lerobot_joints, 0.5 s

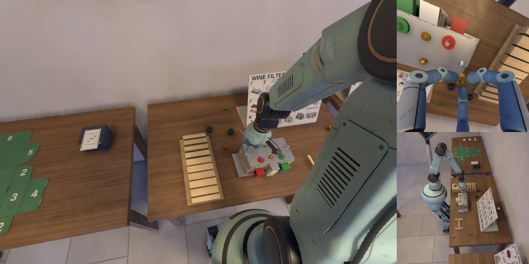R joints 12 13 137 3 25 -94, 319 -67 162, 2 0 -100, 18 98 0, 16, tips 0 -18 131, 13 8 131, -13 8 131. Torso joints 314. Base. Head -10 56. Camera 38 198 754, 55 -10 -83, -17 -98 0
{"j1.pos": 11.7, "j2.pos": 12.7, "j3.pos": 136.8, "j4.pos": 2.5, "j5.pos": 24.9, "j6.pos": -93.8, "grip.pos": 11, "thumb_x.pos": 0.0, "thumb_y.pos": -17.8, "thumb_z.pos": 131.5, "index_x.pos": 13.4, "index_y.pos": 7.8, "index_z.pos": 131.4, "middle_x.pos": -13.2, "middle_y.pos": 7.6, "middle_z.pos": 131.3, "t1.pos": 313.6, "forward.pos": 0.0, "left.pos": 0.0, "turn_left.pos": 0.0, "pan.pos": -10.0, "tilt.pos": 56.1}

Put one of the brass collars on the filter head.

{"j1.pos": 12.7, "j2.pos": 12.3, "j3.pos": 138.2, "j4.pos": 2.4, "j5.pos": 24.3, "j6.pos": -94.7, "grip.pos": 1, "thumb_x.pos": 0.0, "thumb_y.pos": -14.0, "thumb_z.pos": 129.4, "index_x.pos": 9.1, "index_y.pos": 4.2, "index_z.pos": 128.4, "middle_x.pos": -8.4, "middle_y.pos": 4.4, "middle_z.pos": 128.3, "t1.pos": 313.6, "forward.pos": -0.1, "left.pos": 0.2, "turn_left.pos": 0.0, "pan.pos": -10.0, "tilt.pos": 56.1}
